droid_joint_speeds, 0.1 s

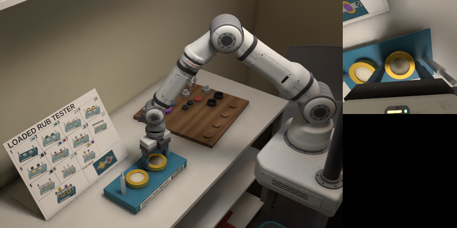R joints -34 47 102 -1 30 45, 509 301 67, 0 0 -100, -18 -98 0, 82. Torso joints 537. Base. Camera -286 1307 1203, 47 -66 -58, -81 -59 1

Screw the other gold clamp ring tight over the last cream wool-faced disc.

[0.01, 0.00, 0.01, 0.05, -0.02, 2.03, 0.31, 0.000, 0.000, 0.000, 0.00]
